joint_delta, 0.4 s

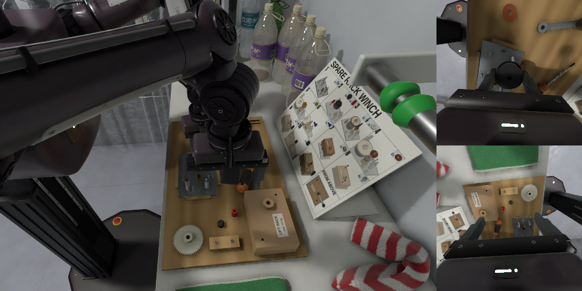R joints 140 38 -126 111 -75 35 65, 451 -189 234, 0 0 -100, -100 1 0, 110. L joints 109 22 -110 110 -72 12 99, 412 49 90, 0 0 -100, 98 21 0, 56. Torso joints 721. Base. Camera 411 -460 626, 6 69 -72, 100 -9 0

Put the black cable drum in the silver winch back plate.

R499500500500501499501500 L524465486536537509559490 T501 B500500500
